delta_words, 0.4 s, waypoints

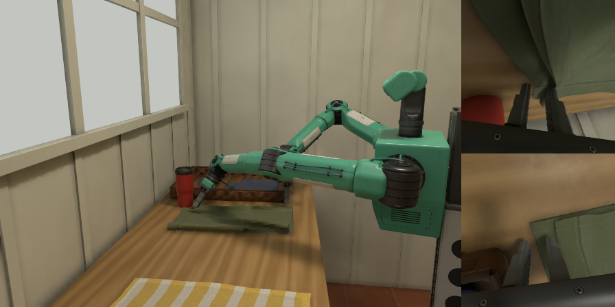R 242 550 1566, -1 100 -8, -16 -8 -98, 20. L -154 549 1515, -55 82 -17, -16 -31 -94, 20. Base. Camera 585, 0 21 98, 100 1 0

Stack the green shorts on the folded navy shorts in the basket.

R right 1 up 32 near 1 tipaway 2 L right 10 up 6 away 20 tipaway 5 tipright 1 B500500500
